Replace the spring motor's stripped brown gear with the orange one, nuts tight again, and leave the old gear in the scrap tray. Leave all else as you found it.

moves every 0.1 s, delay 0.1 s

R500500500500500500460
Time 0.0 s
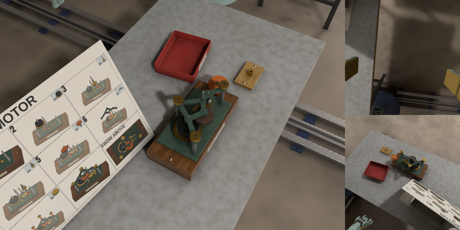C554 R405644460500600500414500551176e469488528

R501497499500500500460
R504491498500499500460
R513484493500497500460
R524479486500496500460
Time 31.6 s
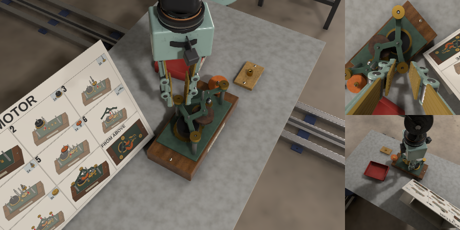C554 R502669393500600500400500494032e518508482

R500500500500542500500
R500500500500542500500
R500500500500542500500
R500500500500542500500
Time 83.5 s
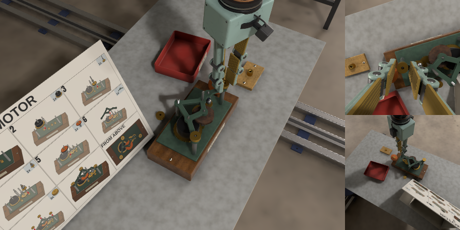C554 R532668406500600500413500450031e535499488

R500500500500542500500
R500500500500542500500
R500500500500542500500
R500500500500541500500
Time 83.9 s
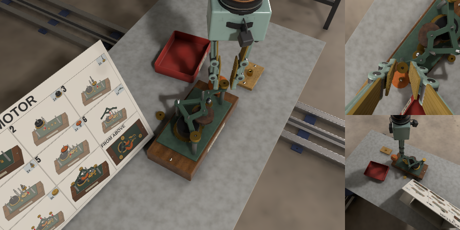C554 R532668406500600500400500509031e535499488

R500500500500541500500
R500500500500542500500
R500500500500542500500
R500500500500542500500
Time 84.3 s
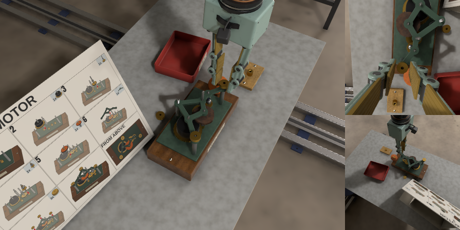C554 R532668406500600500424500565031e535499488

R500500500500542500500
R500500500500542500500
R500500500500542500500
R500500500500541500500
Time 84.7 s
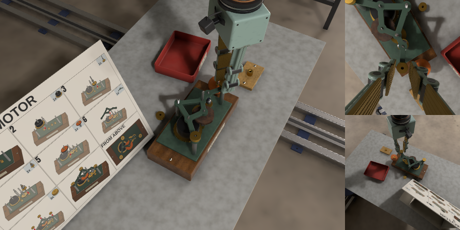C554 R532668406500600500475500597031e535499488

R500500500500542500500
R500500500500542500500
R500500500500542500500
R500500500500542500500
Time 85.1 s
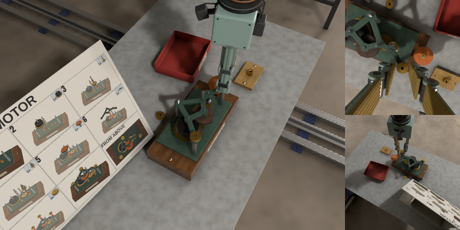C554 R532668406500600500535500594031e535499488

R500500500500541500500
R500500500500541500500
R500500500500542500488
R500500500500533500500
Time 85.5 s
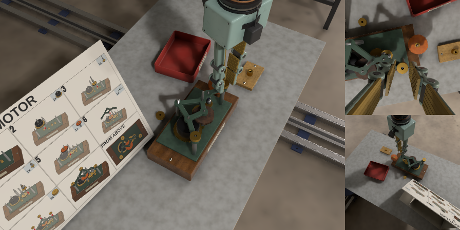C554 R532668406500600500582500557031e535499488

R500500500500517500500
R500500500500506500492
hold
hold
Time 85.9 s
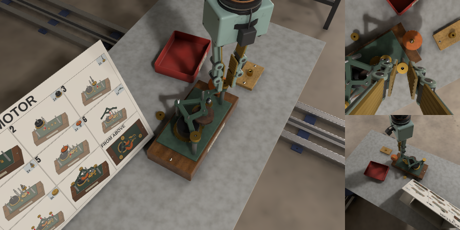C554 R532668406500600500594500535024e535499488

hold
hold
R500501500500500500504
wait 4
R500501500500482500500
R500501500500465500500
R500501500500457500500
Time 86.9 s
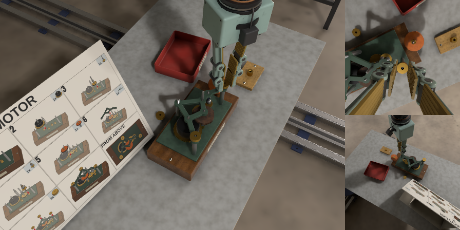C554 R532668406500600500586500550024e535499488

R500501500500457500500
R500501500500457500500
R500500500500458500500
R500500500500457500500
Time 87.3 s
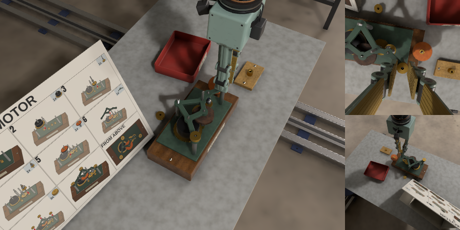C554 R532668406500600500541500591024e535499488

R500500500500457500500
R500500500500457500500
R500500500500458500500
R500500500500458500500
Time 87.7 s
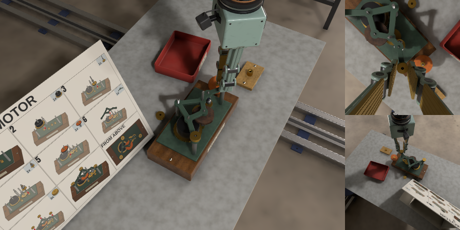C554 R532668406500600500480500598024e535499488

R500500500500457500500
R500500501500457500500
R500500501500458500500
R500500501500458500500
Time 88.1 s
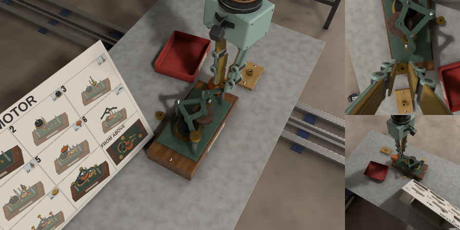C554 R532668406500600500427500568024e535499488

R500500501500457499500
R500500501500457499500
R500500501500458500500
R500499501500458501500
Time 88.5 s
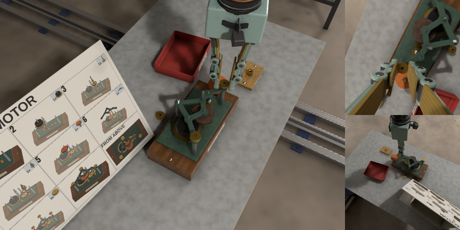C554 R532668406500600500401500513024e535499488

R500499501500457500500
R500499500501458500500
R500499500501458500500
R500499501500457501500
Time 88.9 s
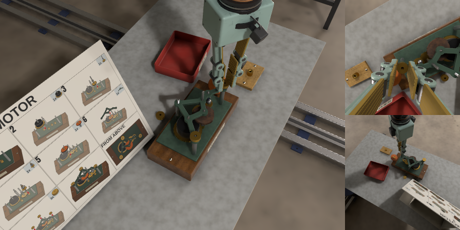C554 R532668406500600500412500453024e535499488

R500499501499457500500
R500499501500458500500
R500499500501458500500
R500499500500458500500
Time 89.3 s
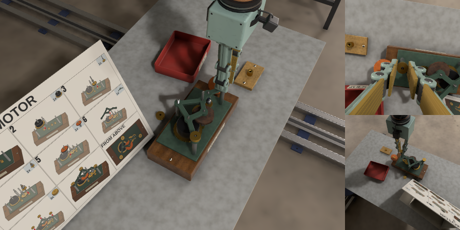C554 R532668406500600500456500410024e535499488

R500499500500458500500
R500499500500458500500
R500499500500457501500
R500499500500457500500
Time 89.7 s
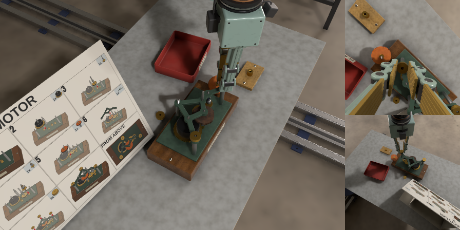C554 R532668406500600500516500401024e535499488

R500499500500458500500
R500499500500458500500
R500499500500457500500
R500499500500458500500
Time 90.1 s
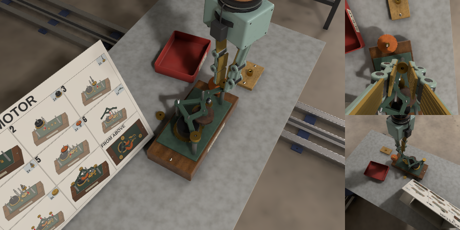C554 R532668406500600500571500429024e535499488

R500499500500458500500
R500499500500468500500
R500499500500485500500
R500498500
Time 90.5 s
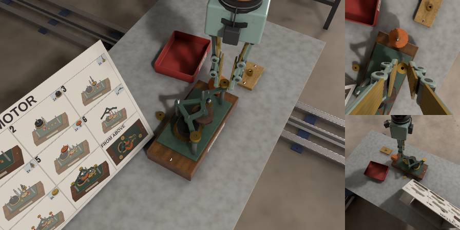C554 R532668406500600500596500474024e535499488

R500497500
R500498500
hold
hold
